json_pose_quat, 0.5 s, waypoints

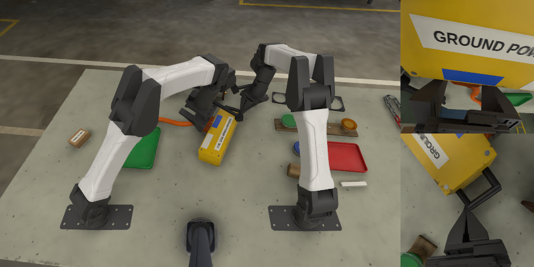R 441 -154 15, -27 27 -93, 76 65 -3, 0. L 389 -13 23, 15 29 -94, -89 45 0, 70. Camera -88 0 635, 58 0 -82, 1 -100 0
{"right": {"position": [0.441, -0.154, 0.015], "rotation": [0.181, -0.413, -0.890, -0.066], "gripper": 0.000}, "left": {"position": [0.389, -0.013, 0.023], "rotation": [0.141, -0.519, 0.839, 0.087], "gripper": 0.070}}

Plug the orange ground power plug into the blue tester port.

{"right": {"position": [0.451, -0.149, 0.016], "rotation": [0.181, -0.450, -0.870, -0.082]}, "left": {"position": [0.388, -0.015, 0.023], "rotation": [0.123, -0.555, 0.819, 0.083], "gripper": 0.059}}
